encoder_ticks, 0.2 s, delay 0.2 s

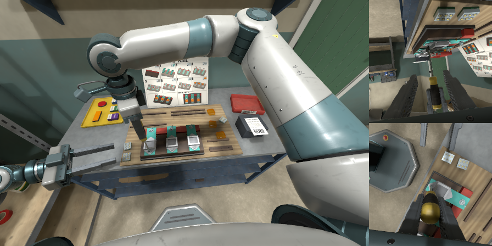R joints 105 1 -89 107 106 -86 -4, 418 123 212, -2 1 -100, 94 33 -2, 29. L joints -31 57 24 138 -61 49 -57, 373 239 155, 33 -91 -26, 94 34 0, 54. Torso joints 632. Base. Camera 130 -6 574, 65 -7 -75, -11 -99 0
3245,2058,1041,3266,3255,1065,2007,29,1696,2701,2322,3616,1358,2606,1400,54,632,0,0,2048

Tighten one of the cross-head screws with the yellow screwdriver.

3304,2064,978,3283,3283,1149,2661,20,1697,2701,2321,3616,1359,2606,1400,54,632,0,0,2048
